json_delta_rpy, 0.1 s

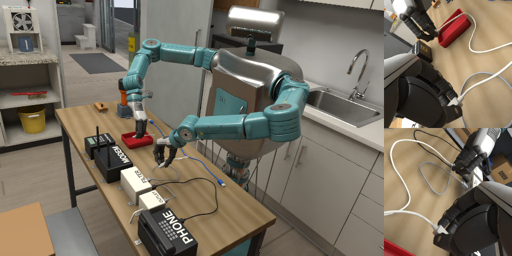R 497 -141 936, 11 3 -99, 16 99 4, 8, tips 16 36 124, 21 59 125, 4 59 125. L 494 73 925, 8 -1 -100, -20 98 -3, 8, tips 16 -36 123, 20 -59 125, 5 -58 125. Base. Camera 941 794 1520, -54 -70 -46, -82 57 10

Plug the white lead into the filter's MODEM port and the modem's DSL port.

{"right": {"position": {"x": 0.5, "y": 10.1, "z": -1.4}, "rotation": {"roll": 0.4, "pitch": -0.1, "yaw": 3.4}, "grip": 0.00}, "left": {"position": {"x": 4.3, "y": -4.6, "z": -6.8}, "rotation": {"roll": 0.1, "pitch": -0.2, "yaw": -3.2}, "grip": 0.00}}
